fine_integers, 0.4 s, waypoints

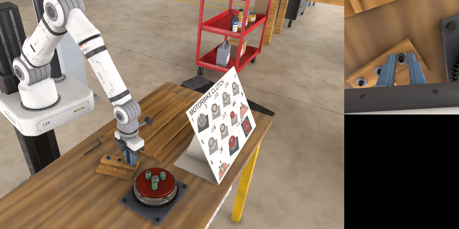R 569 83 36, -1 0 -100, 100 -1 -1, 20. Base. Camera 1215 -395 803, -56 60 -57, 72 69 3
56919,8314,3577,-22220,-22100,94,1957,0,0,0

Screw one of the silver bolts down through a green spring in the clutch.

56927,8304,3646,-22221,-22100,93,153,-8,2,0
